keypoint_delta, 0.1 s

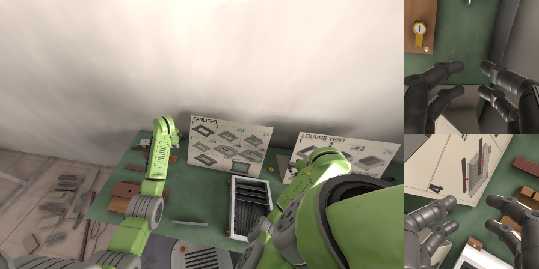R 454 605 271, 25 93 25, 31 17 -93, 36, tips 18 -26 147, 18 26 147, -18 26 147, -18 -26 147. L -153 626 490, 1 91 41, -4 -41 91, 17, tips 18 17 146, 18 -16 146, -18 -17 147, -18 17 147. Base. Camera 744, 0 76 65, 100 0 0

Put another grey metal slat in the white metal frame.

R500500500501501496498499504t500500501i500500500m500500500r500500500 L486508549488495508481500500t500500500i500500500m500499499r500500500 B500500500
